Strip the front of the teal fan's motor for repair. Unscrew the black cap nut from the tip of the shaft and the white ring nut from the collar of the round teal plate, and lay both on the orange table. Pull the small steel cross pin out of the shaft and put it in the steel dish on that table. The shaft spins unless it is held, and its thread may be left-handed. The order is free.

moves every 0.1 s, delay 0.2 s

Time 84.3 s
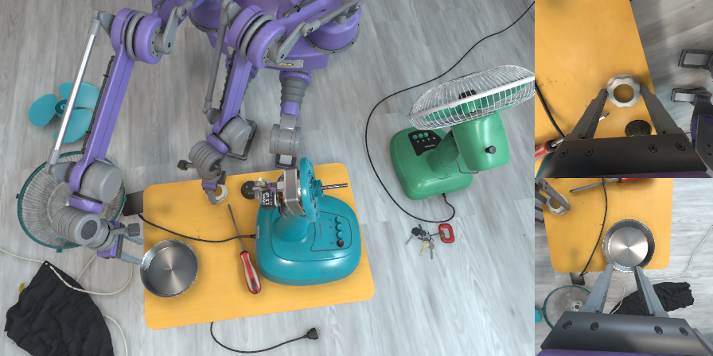C566 R414766313526597500501500400040e429669405 L455808372500600500514500599072e491664400

L500490500
L500485500
L500481500
L500473500
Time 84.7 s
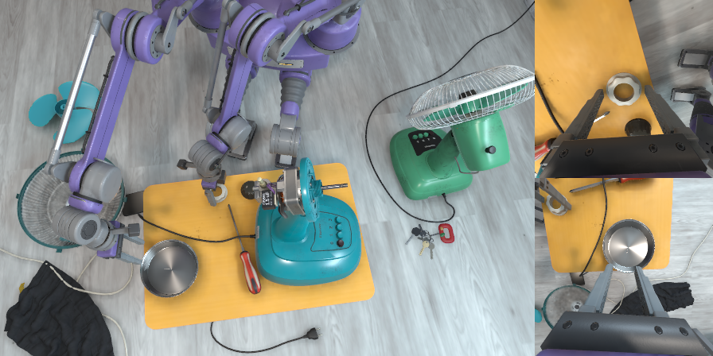C566 R414766313526597500501500400040e429669405 L455805372500600500515500599076e492661401

L500466500
L500460500
L500459500
L500464500
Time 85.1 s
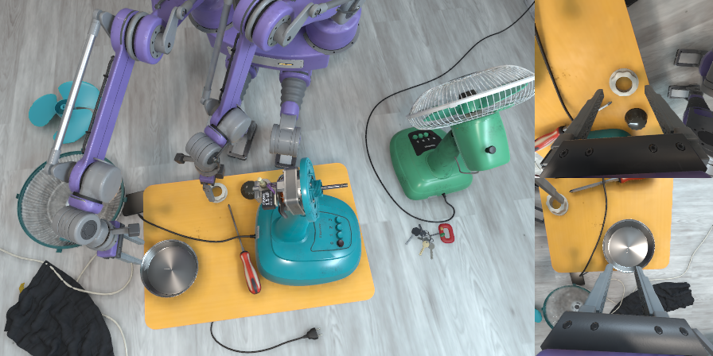C566 R414766313526597500501500400040e429669405 L455793372500600500515500599076e496649405

L500471500
L500484500
L500495500
hold
